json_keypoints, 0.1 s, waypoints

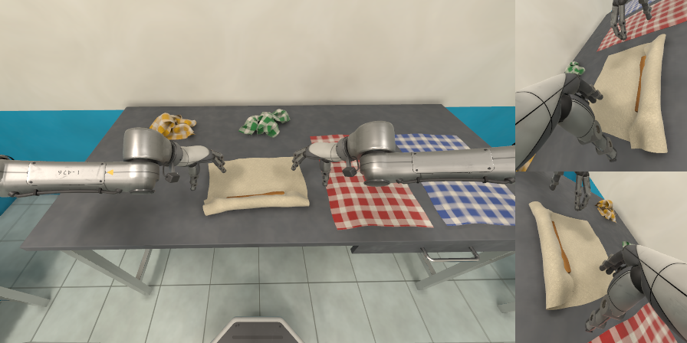R 572 -169 882, 4 5 -100, 65 76 6, 95, tips 10 -3 135, 25 107 136, 6 109 136, -11 107 131. L 558 158 883, 5 -5 -100, -71 70 -7, 95, tips 10 4 135, 25 -106 137, 6 -109 136, -12 -108 132. Base. Head 0 48. Camera 134 0 1388, 67 0 -75, 0 -100 0
{"right": {"points": [567.6, -175.0, 1002.2, 535.0, -212.6, 878.8, 609.9, -125.7, 886.1], "thumb": [9.7, -3.1, 134.9], "index": [24.9, 107.1, 135.9], "middle": [6.4, 109.0, 135.5], "ring": [-11.3, 107.3, 131.2]}, "left": {"points": [552.8, 164.3, 1002.4, 517.5, 199.0, 878.8, 599.2, 118.0, 886.5], "thumb": [9.6, 3.9, 134.8], "index": [24.7, -106.4, 136.7], "middle": [6.2, -108.6, 135.6], "ring": [-11.5, -108.2, 131.6]}, "base": [0.0, 0.0, 0.000], "head": [0.001, 0.838]}

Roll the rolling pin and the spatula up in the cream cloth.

{"right": {"points": [556.3, -160.4, 1002.1, 520.8, -191.7, 878.3, 604.1, -116.6, 886.5], "thumb": [9.1, -2.4, 134.6], "index": [24.9, 104.1, 135.8], "middle": [6.4, 105.5, 135.5], "ring": [-11.3, 104.7, 131.2]}, "left": {"points": [541.7, 148.5, 1002.3, 502.0, 177.8, 878.6, 594.7, 109.2, 886.6], "thumb": [9.7, 6.2, 134.0], "index": [24.7, -107.1, 135.6], "middle": [6.2, -105.2, 135.5], "ring": [-11.5, -105.1, 131.5]}, "base": [-0.6, 0.0, 0.000], "head": [-0.001, 0.837]}
